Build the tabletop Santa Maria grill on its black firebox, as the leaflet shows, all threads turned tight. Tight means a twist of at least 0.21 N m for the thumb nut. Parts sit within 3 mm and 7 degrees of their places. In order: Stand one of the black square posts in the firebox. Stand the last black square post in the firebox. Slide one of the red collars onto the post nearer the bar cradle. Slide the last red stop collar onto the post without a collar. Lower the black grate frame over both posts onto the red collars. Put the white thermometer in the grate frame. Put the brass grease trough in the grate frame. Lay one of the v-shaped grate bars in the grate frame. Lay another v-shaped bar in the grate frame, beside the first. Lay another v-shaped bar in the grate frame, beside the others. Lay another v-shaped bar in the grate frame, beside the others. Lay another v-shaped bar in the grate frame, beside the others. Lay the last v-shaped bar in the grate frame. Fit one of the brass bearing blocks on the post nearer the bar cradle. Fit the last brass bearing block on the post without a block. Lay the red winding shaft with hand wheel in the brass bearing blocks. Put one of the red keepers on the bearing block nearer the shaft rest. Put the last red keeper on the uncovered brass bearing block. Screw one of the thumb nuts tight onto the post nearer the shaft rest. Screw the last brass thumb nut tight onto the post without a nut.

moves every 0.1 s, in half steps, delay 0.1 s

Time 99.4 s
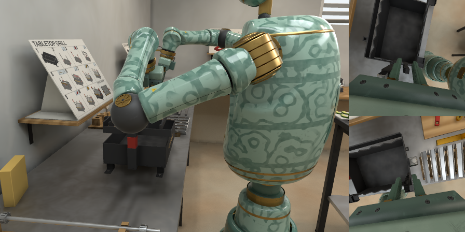C515 R484553571477597502510501600028e558497605 L477552492503591541599502490028e475540409

hold
hold
hold
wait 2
R502474499 L502472499
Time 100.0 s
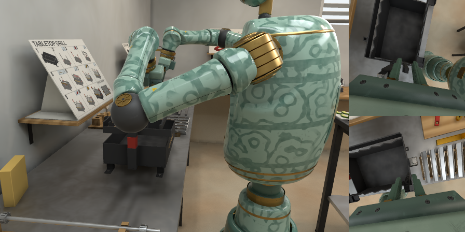C515 R484553571477597502510501600028e558497605 L477552492502591541599502490028e475540409

R502448499 L501442497
R503426501 L499418492500498500500
R505424507500502500500 L496416482500492500500
R508430533502508506500 L487424458501480502500
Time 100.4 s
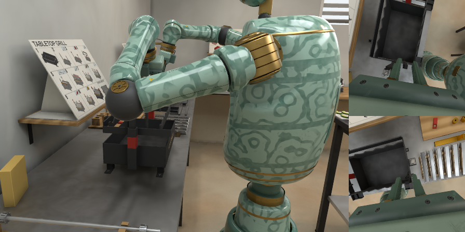C515 R484541571477597502510501599028e559491604 L477540491502591541600502491028e471527408

R514444563503512509500 L477436430501468502500
R522476584505514513500 L473446414498462501500
R522508592507516512540 L474454410498462501500
R521540588507516512500 L471464408498462501500
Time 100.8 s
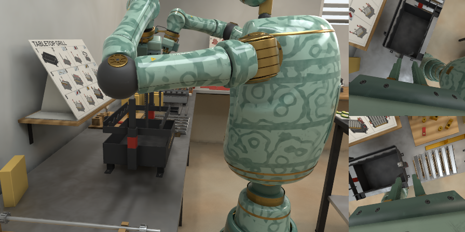C515 R487533585470595506519499598028e571492608 L472527476491591540599503514028e473514392

R518558581507516512500 L470474405498460501500
R516570573507518512500 L469488403498460501500
R517572570509518514500 L470500400498462501500e550500420
R517572570509516514500 L470508398497462499500e556502425
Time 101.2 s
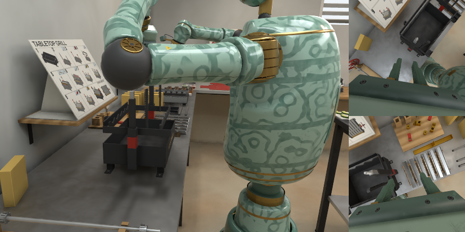C515 R490546601463592515531497595068e581501611 L465522456480591535591504542028e483510374

R518568572509516512500 L470510398497460499500
R516562569509516512500 L470508398498460501500
R516554562508514510500 L470508398496462501500
R511540549505510509500 L470506398496462499500
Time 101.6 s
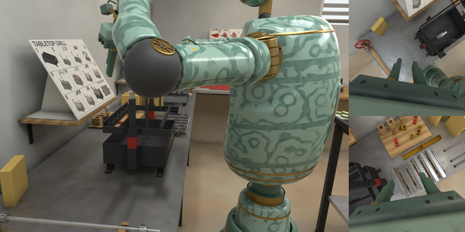C515 R494560616458587525542494591068e589507612 L459524435471592528576504565028e497510359

R508528535505508507500 L470506398497460499500
R505514519 L472504398498460501500
L474502403498464501500
L480500422498472501500
